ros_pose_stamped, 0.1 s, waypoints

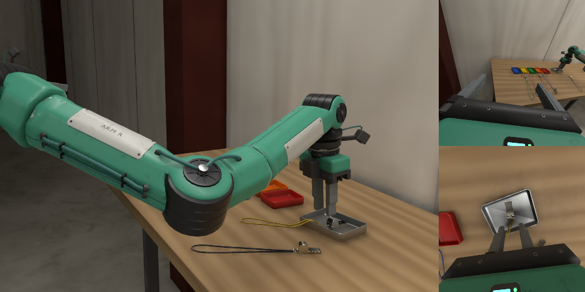R 397 -786 55, 4 -6 -100, -69 -72 2, 30. L 612 24 241, 44 -88 -17, -89 -45 1, 110. Camera -598 -885 436, 92 31 -25, 32 -95 0
right_pose: {position: {x: 0.3966, y: -0.7856, z: 0.0547}, orientation: {x: 0.927, y: -0.373, z: 0.032, w: 0.021}}
right_gripper: {position: 0.0301}
left_pose: {position: {x: 0.6115, y: 0.0242, z: 0.2412}, orientation: {x: 0.652, y: -0.399, z: 0.548, w: 0.340}}
left_gripper: {position: 0.1100}

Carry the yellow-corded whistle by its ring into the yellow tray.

right_pose: {position: {x: 0.3966, y: -0.7864, z: 0.0312}, orientation: {x: 0.928, y: -0.373, z: 0.014, w: 0.012}}
left_pose: {position: {x: 0.6116, y: 0.0246, z: 0.2413}, orientation: {x: 0.651, y: -0.399, z: 0.549, w: 0.340}}
